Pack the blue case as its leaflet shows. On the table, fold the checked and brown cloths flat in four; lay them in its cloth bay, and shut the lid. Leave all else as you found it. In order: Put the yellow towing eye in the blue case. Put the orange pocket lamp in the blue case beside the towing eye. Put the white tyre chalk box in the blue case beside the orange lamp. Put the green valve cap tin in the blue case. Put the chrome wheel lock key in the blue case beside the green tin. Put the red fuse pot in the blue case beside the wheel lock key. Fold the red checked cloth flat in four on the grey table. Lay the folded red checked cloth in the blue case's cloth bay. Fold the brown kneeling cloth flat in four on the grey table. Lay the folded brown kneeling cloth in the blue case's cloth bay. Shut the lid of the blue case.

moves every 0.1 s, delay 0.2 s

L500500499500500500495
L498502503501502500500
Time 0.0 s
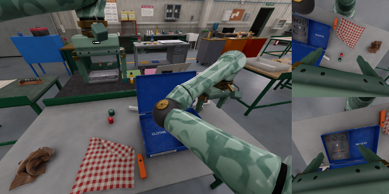C536 R575586342501600500403501475110e516560309 L468542331500600500403500475110e420502278 E485536

R500499499 L495506509504505501485
R500499499 L492511516507509503500
L489516521509512504490
L487518525510514504500
L486518526510515504490
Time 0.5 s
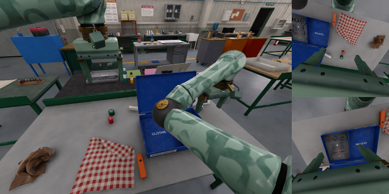C536 R575586342501600500403501475110e516560309 L465546337497600508401499486085e418507280 E485536

L487518526511515504500
L487518526511514504490
L488518526511514504500
L488518525511514504490
L488518525511515504500
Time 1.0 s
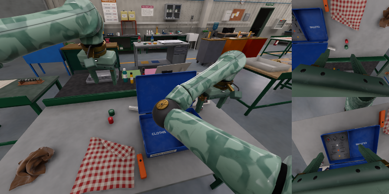C536 R575586342501600500403501475110e516560309 L459555350496597526401493509065e414516283 E485536

L488518525510515504495
L487518526510514505500
L487518526511513506500
L488518526511513508500
L487518525511512509500
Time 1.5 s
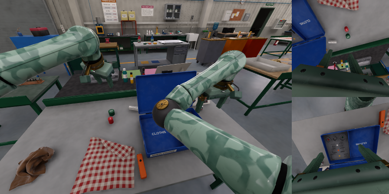C536 R575586342501600500403501475110e516560309 L452565365498589546408480534050e408532285 E485536

L487518526511512510500
L487518526510511510500
L487518526510511510500
L488517526511511510500
L487517526511511510500
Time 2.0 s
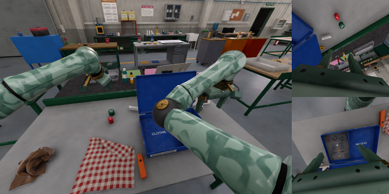C536 R575586342501600500403501475110e516560309 L446575379495578562422458547050e407542285 E485536

L488518525511512510500
L488518525511512510500
L488518525510511510500
L490515522509510509500
L492511517508508507500
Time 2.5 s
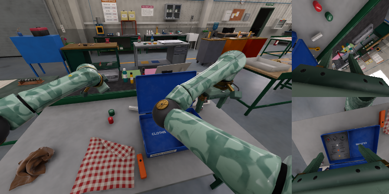C536 R575586342501600500403501475110e517560309 L439584392496564576442436551050e408551286 E485536

L495506510505505504500
L498502504
hold
hold
hold
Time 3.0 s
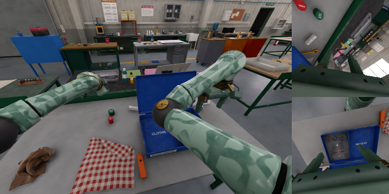C536 R575586342501600500403501475110e517560309 L437588397498558581451429550050e409553286 E485536

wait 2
R502497500500500499500
R505494501501500497500
R508490501501500496500
R510487502501500494500
R512482503502499492500e507503503
R514479503502499490500e509505504
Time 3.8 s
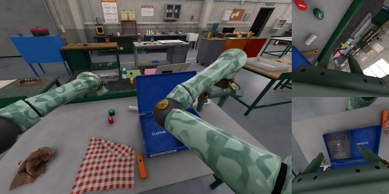C536 R578584342505600501403505475110e518560310 L437588397498558581451429550050e409553286 E485536

R516474503502499489500e510504505
R517471503502499487500e510503505
R517466502502500484500e511504505
R516463501502500482500e512505505
R515459501501500481500e514506505
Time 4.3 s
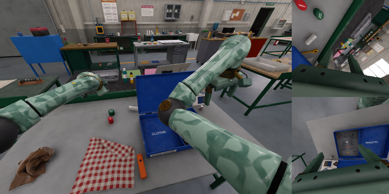C536 R585571344525597504407525474110e522562312 L437588397498558581451429550050e409553286 E485536

R513456500501500479500e517506506
R510454499501500477500e516507505
R505452498500500476500e517507505
R500450497499500474500e518507505
R494451496498501472500e519509504
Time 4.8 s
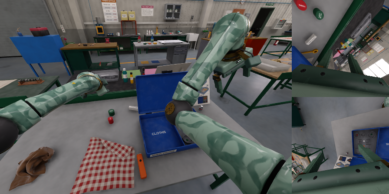C536 R591548344559581505422558475110e530564315 L437588397498558581451429550050e409553286 E485536

R488453495498502471500e520510503
R481455495498502469500e521510503
R475459495497502468500e522512502
R468464495496503467500e523512501
R461471495495503466500e525511500
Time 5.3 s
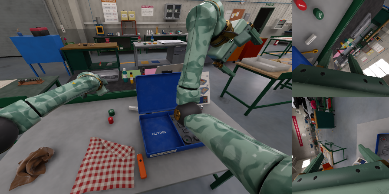C536 R587526343589546501456586473110e538568316 L437588397498558581451429550050e409553286 E485536

R457478495494504464500e527512499
R454484492492507462500e529512499
R453489486488513461500e533509499
R453494479484521460500e540505499
R453499470482532460500e548500499
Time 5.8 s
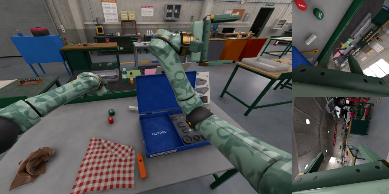C536 R563512340597478491517591462110e554575316 L437588397498558581451429550050e409553286 E485536

R452508461485546462500e554494497
R453520452493558467500e558487495
R457533444508563476500e558479493
R465543439525559486500e553472493
R476548441539547495500e543468493
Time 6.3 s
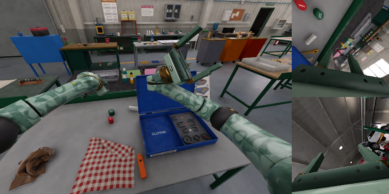C536 R538517322540423450521560423110e581571314 L437588397498558581451429550050e409553286 E485536

R487550450547534502500e533467494
R495550462550522505500e525468495
R500550475551514506500e521470495
R505549488551509507500e517472495
R509547501549505507500e518474492
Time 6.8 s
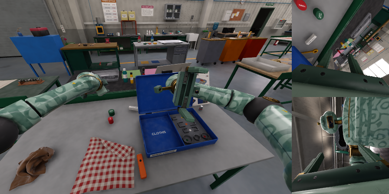C536 R530542297487478403484597480110e598555311 L437588397498558581451429550050e409554286 E485536

R513543512547501506500e515477492
R515538521544498504500e515478491
R517532528541496503500
R519525533538495502500
R520518535536494500500
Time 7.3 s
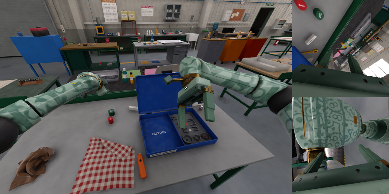C536 R536564301482555419475577558110e606543306 L437588397498558581451429550050e409553286 E485536

R521512535533494499500
R521507535530494498500
R520502533527494497500
R519499531524494496500
R517496527521495496500e507496494
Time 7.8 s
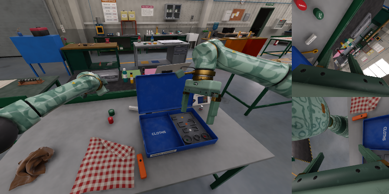C536 R547572319489592462467533589110e612536301 L437587397498558581451429550050e409553286 E485536

R516495523518496496500
R513494518514496496500
R511495515511497497500
R508495511508498497500
R505497507506499498500
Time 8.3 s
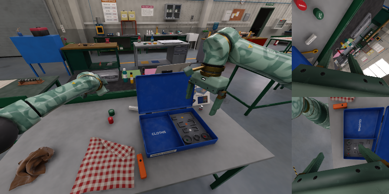C536 R555570332498600493461506592110e615534297 L437588397498558581451429550050e409553286 E485536

R502498503503499499500
hold
hold
hold
hold
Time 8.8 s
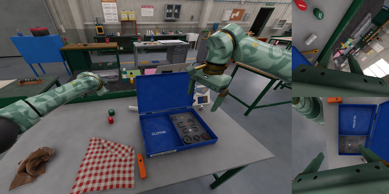C536 R557569335500600500459500591110e615534297 L437588397498558581451429550050e409553286 E485536

hold
R500499498
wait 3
L500499500
L497496501502500501500
L492491504505501502500
L486485507508501503500
L480479509510502505500
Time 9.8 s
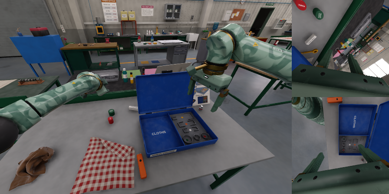C536 R557569334500600500459500591110e615534297 L436587398498557582452427549050e408553285 E485536

L474472510513503507500
L469466510516504509500
L466460508518505511500
L463454506520507514500
L461450502521508517500
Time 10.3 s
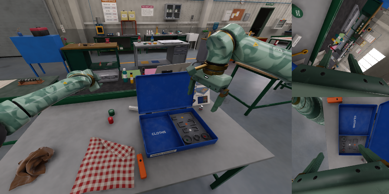C536 R557569334500600500459500591110e615534297 L424573403497537593463413533050e402552282 E485536

L460448496521508520500
L461448489521509524500
L463450483521510528500
L466455476519511531500
L468462470517512534500
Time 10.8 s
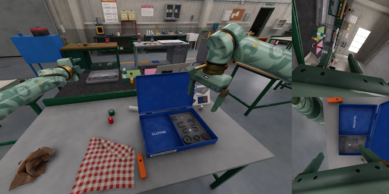C536 R557569334500600500459500591110e615534297 L404548402506501600500400501050e390550274 E485536

L471470465514512536500e476498474
L471481460510512538500e477498472
L471494457506511539500e477496471
L468505453501510540500e478497469
L464515451497510539500e481497467
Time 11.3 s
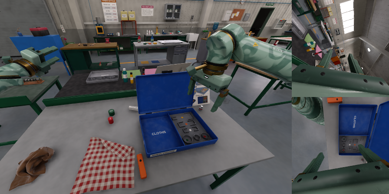C536 R557569334500600500459500591110e615534297 L388533385532488594555422471050e377549260 E485536

L459522448492509537500e483495468
L455529445488507535500e484494468
L451532441485505532500e485494468
L448532438482504529500e489495468
L447530435481502525500e490495469
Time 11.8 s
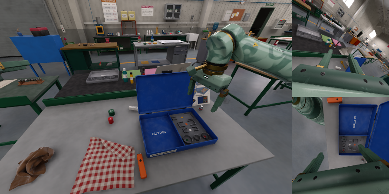C536 R557569334500600500459500591110e615534297 L367543359543524587588468466050e367546243 E485536

L447527433479500521500e492493470
L450523433479498518500e494495472
L455518434480497514500e495493474
L460514436481496511500e497494475
L465511440482495508500e498496479
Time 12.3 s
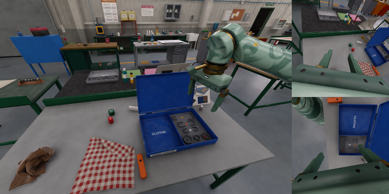C536 R557569334500600500459500591110e615534297 L342556329528562574595493470050e364544230 E485536

L471508446484494506500e499496482
L477505454487494504500e499497485
L483502461490495503500e499497487
L488502469492496502500
L492501479494497502500
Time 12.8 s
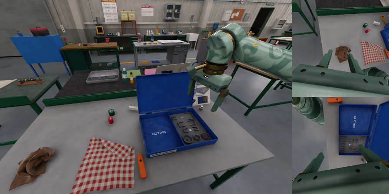C536 R557569334500600500459500591110e615534297 L323562298511584553598499481050e362542218 E485536

L495500488
hold
hold
hold
hold
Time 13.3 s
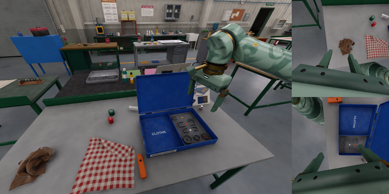C536 R557569334500600500459500591110e615534297 L320562290507588548599500485050e362541215 E485536

hold
B500500495
B501501487
B502501477
L501500500499500500500 B504502468
B504502459
B505503450
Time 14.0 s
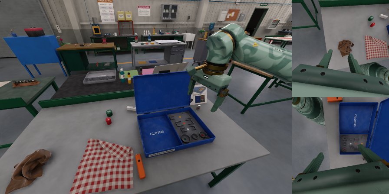C536 R557569334500600500459500591110e615534297 L320562290507587548599500485050e362541215 E485536

L500499500 B506503443
B507503435
B507503429
B507504425
B508504420
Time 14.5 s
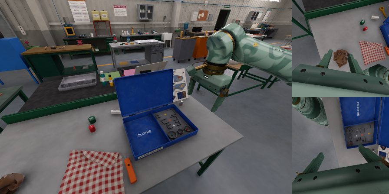C536 R557569334500600500459500591110e617534294 L320562290507588547599500485050e362541220 E485536

B508504417
B508504416
B508504415
B509504416
B508504417
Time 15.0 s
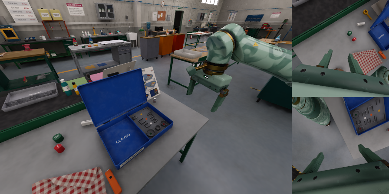C536 R557569334500600500459500591110e617534293 L320562290507588547599500485050e362541220 E485536

B508504420
B508504423
B507504428
B506504434
B506503441
